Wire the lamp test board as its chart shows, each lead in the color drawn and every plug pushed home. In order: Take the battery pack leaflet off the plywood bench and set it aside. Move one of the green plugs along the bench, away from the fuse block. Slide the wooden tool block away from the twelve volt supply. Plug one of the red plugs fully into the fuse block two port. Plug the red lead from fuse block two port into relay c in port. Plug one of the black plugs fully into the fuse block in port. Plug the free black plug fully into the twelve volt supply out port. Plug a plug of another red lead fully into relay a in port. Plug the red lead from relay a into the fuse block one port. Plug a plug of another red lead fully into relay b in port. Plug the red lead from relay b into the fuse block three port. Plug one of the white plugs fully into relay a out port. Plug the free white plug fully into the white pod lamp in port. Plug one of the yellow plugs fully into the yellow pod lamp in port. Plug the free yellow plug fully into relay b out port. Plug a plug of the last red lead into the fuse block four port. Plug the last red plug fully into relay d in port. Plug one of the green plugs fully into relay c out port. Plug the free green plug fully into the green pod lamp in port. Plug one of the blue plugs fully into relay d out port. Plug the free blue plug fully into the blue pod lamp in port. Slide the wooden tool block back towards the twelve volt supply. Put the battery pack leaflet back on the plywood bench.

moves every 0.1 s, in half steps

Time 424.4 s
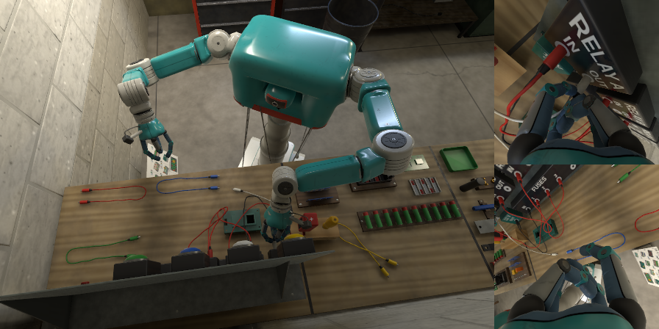C566 R433690341523580444470560574000t500522580i515500623m500492598r485500623e403687428 L524706276492578438521441422000t500478580i508500620m500508598r491500620e597649323

L505498483501498482500
L505498480501500479500
L507498479500500477500
L507498479500498477500
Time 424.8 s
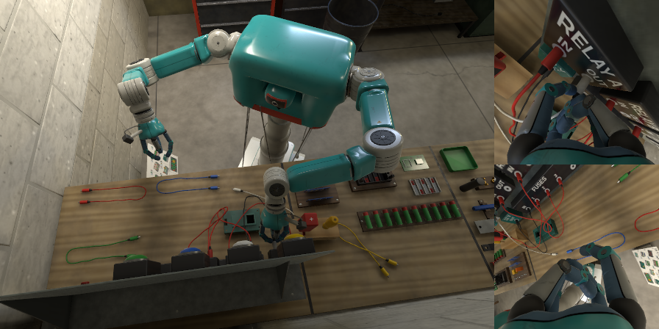C566 R433690342523580444470560574000t500522580i515500623m500493598r485500623e403687428 L523706276505580440511440421000t500478580i509500620m500508598r491500619e591649324

L505498477500498480500
L507498479500498486500
L508498477499498496500
L508498480497498503500
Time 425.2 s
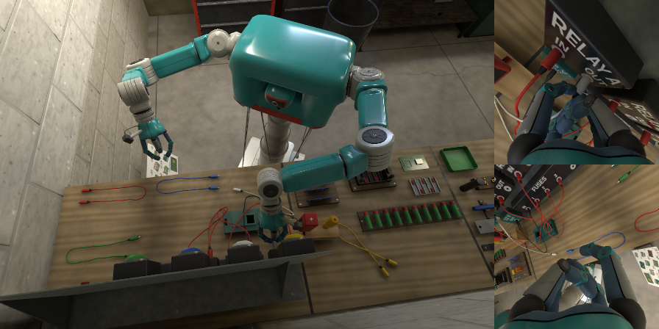C566 R433690342523580444470560574000t500522580i515500623m500492598r485500623e403687428 L523706276511580441507441420000t500478580i509500620m500508598r491500619e586649325

L507498487
L504498493
L503496494
hold
hold
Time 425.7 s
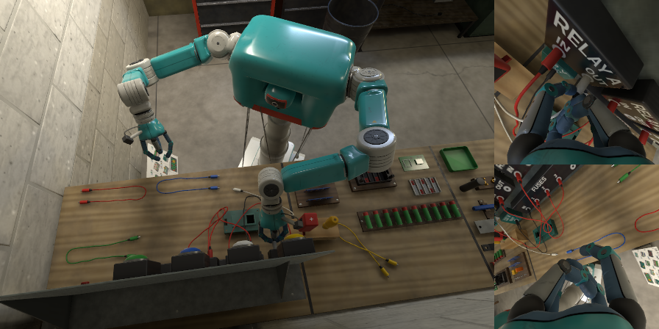C566 R433690341523580444470560574000t500522580i515500623m500493598r485500623e403687428 L523706276510580441508440420000t500478580i509500620m500508598r491500619e587649325

Li509500499r491500499
hold
L503498494499500501500i509500499r491500499
Li510500499r491500498
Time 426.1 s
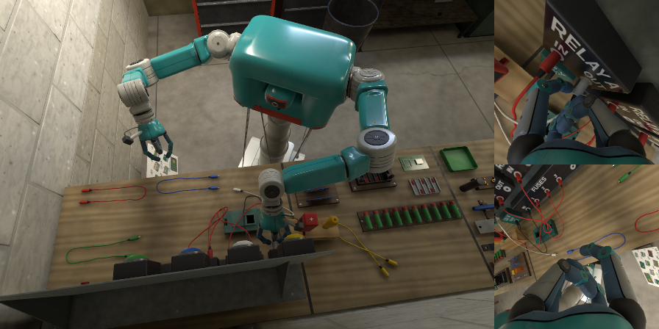C566 R433690341523580444470560574000t500522580i515500623m500493598r485500623e403687428 L524706274510580440508440421000t500478580i517500618m500508598r484500618e587649325

Li503500502r497500502
Li498500503r502500503
Li493500502r507500502
Li495500502r506500502
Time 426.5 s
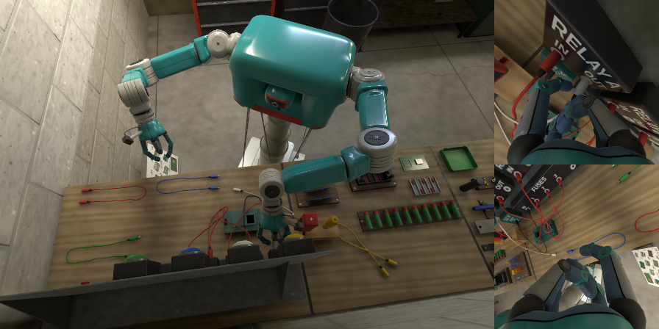C566 R433690341523580444470560574000t500522580i515500623m500493598r485500623e403687428 L524706275510580440508440421000t500478580i516500621m500508598r485500620e587649325

Li498500502r502500503
hold
hold
hold
L497480520
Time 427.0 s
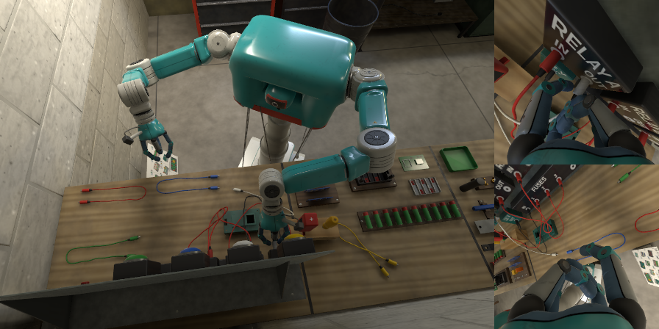C566 R433690341523580444470560574000t500522580i515500623m500493598r485500623e403687428 L524706275510580440508440421000t500478580i515500623m500508598r485500623e587649325

L495464540500502500500
L488456564500510500500
L481458582500518500500
L476464594500528500500
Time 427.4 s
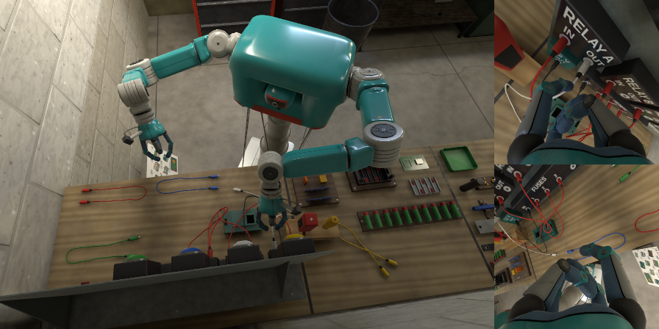C566 R433690341523580444470560574000t500522580i515500623m500492598r485500623e403687428 L521700285507580440504440420000t500478580i515500623m500508598r485500623e589643327

L471472595500534500500e510466513
L473482588500538500500e509470511
L475490579501538501500e509482506
L480498564501538501500
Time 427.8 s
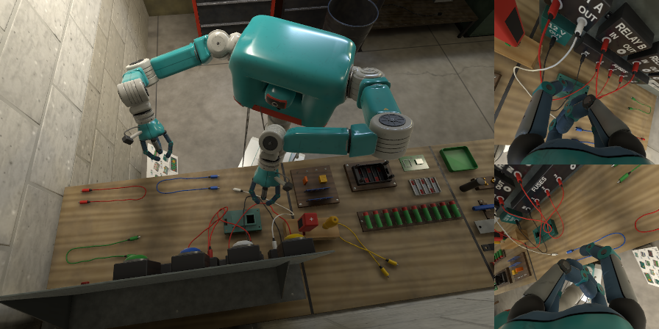C566 R433690341523580444470560574000t500522580i515500623m500493598r485500623e403687428 L514695306489580440481439423000t500478580i515500623m500508598r485500623e591637329

L484508551500538500500
L485518541500538500500
L488522533501538501500
L489526528501540501500
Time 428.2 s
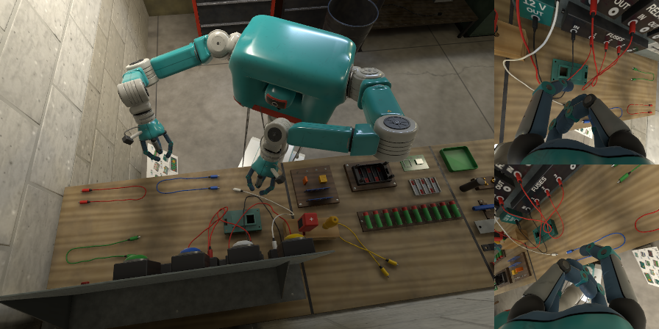C566 R433690341523580444470560574000t500522580i515500623m500493598r485500623e403687428 L511699315473580446461440431000t500478580i515500623m500508598r485500623e594639327

L489526526500540500500
L488526527500538500500
L488526527501538501500
L490526527501538501500
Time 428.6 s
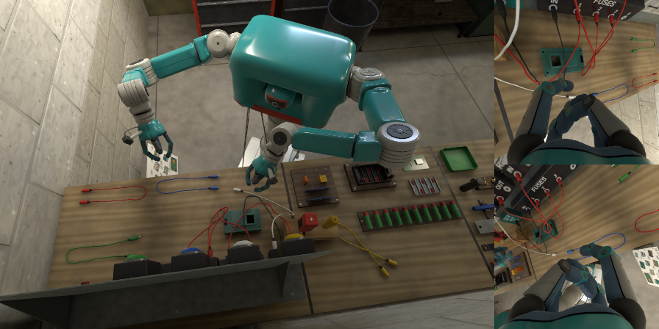C566 R433690341523580444470560574000t500522580i515500623m500493598r485500623e403687428 L507705321458580457442440445000t500478580i515500623m500508598r485500623e597644325

L490526527500538500500e511516494
L489526528500538500500
L488526527500538500500
L490526524501538501500
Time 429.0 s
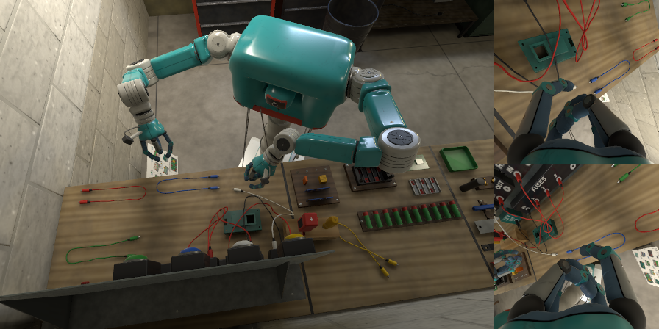C566 R433690341523580444470560574000t500522580i515500623m500493598r485500623e403688428 L505711326448580470429440463000t500478580i515500623m500508598r485500623e599648323

L492528523501538501500
L495530517500538500500
L499534513500538500500
L506538506500538500500e511520494
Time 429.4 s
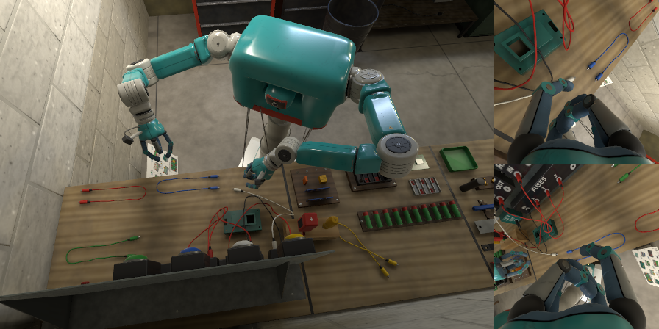C566 R433690341523580444470560574000t500522580i515500623m500492598r485500623e403688428 L503719330442580487422440484000t500478580i515500623m500508598r485500623e601653322

L510540501501538501500e510518496
L510546498501538501500
L507554496500536500500
L494566500500526500500
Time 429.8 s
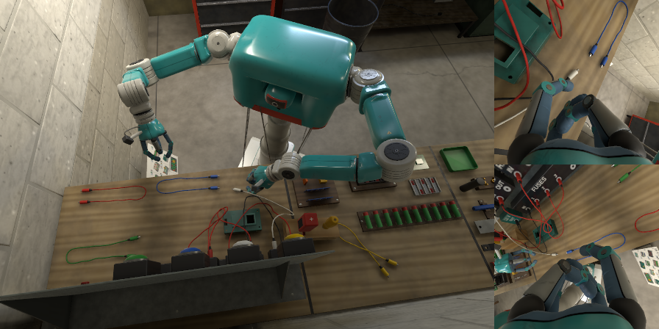C566 R433690341523580444470560574000t500522580i515500623m500493598r485500623e403687428 L505729330440580504420440505000t500478580i515500623m500508598r485500623e603658321

L483570506500514500500
L483554506
L487534504
L493516501
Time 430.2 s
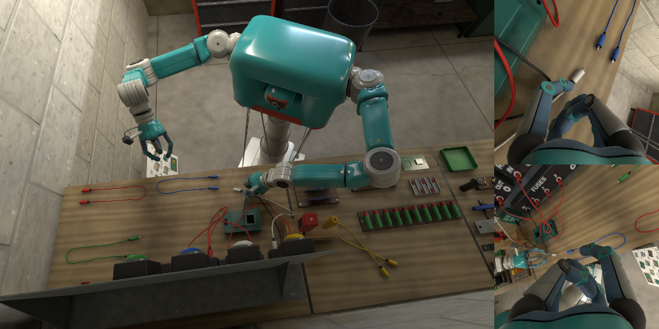C566 R433690341523580444470560574000t500522580i515500623m500493598r485500623e403687428 L502741331440580508421440510000t500478580i515500623m500508598r485500623e598667320

hold
hold
L501498501
hold
hold
